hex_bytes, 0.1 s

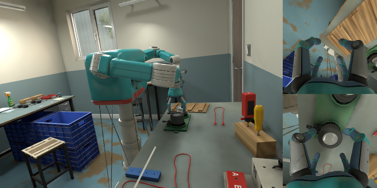R 160 336 963, -2 100 -3, 65 -1 -76, 90, tips 0 -51 123, 52 0 123, 0 52 123, -51 0 123. L 256 299 1405, -1 100 1, 89 1 -45, 63, tips 0 38 123, 38 0 123, 0 -38 123, -38 0 123. Base. Camera 453, -3 23 97, 99 13 0

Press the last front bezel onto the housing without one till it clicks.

7FE7FC7FE80080080048F8008008008008008008008008008008008008007FB7FF8008008007E58008008008008008008008008008008008008007F682D
